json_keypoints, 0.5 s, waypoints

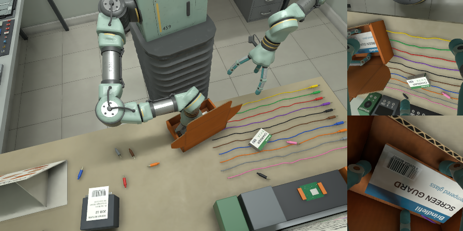R 412 -82 28, -1 0 -100, -10 99 0, 106, tips 0 -61 146, 52 31 147, -53 31 147. L 382 187 205, 2 -31 -95, -41 87 -29, 138, tips 0 76 149, 67 -39 148, -67 -39 148. Base. Camera 814 -277 944, -47 14 -87, 40 91 -7
{"right": {"points": [413.1, -82.1, 148.4, 418.9, -144.7, 28.4, 406.1, -19.4, 28.5], "thumb": [0.0, -61.1, 146.2], "index": [52.5, 30.7, 147.0], "middle": [-52.9, 30.7, 146.6]}, "left": {"points": [379.1, 224.7, 318.9, 349.9, 255.7, 181.7, 413.9, 119.0, 228.0], "thumb": [0.0, 76.1, 149.2], "index": [66.9, -38.6, 147.7], "middle": [-67.3, -38.6, 147.9]}, "base": [0.0, 0.0, 0.000]}

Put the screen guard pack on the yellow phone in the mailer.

{"right": {"points": [413.4, -82.3, 171.3, 419.6, -147.8, 51.1, 406.3, -16.3, 51.5], "thumb": [0.0, -63.0, 146.2], "index": [55.5, 31.7, 146.0], "middle": [-57.9, 32.7, 145.6]}, "left": {"points": [397.7, 220.2, 312.8, 372.2, 250.2, 179.2, 428.5, 125.3, 215.5], "thumb": [0.0, 67.2, 147.0], "index": [60.5, -34.7, 146.8], "middle": [-60.6, -34.7, 146.8]}, "base": [-0.4, 0.1, 0.000]}
